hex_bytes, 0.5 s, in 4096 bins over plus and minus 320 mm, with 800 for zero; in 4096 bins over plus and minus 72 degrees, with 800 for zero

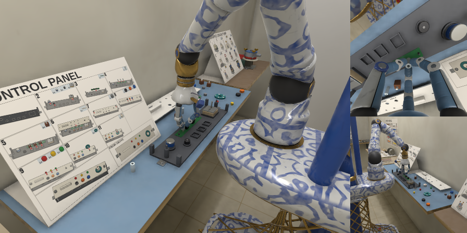R 43 388 667, 0 100 0, -100 0 2, 8, tips 0 -12 146, 10 5 146, -10 6 146. Base. Camera 433, 2 48 88, 100 -3 0

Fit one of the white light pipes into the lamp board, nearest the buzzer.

7FB7FE82F800800800FFF800800800800800800800800800800800800
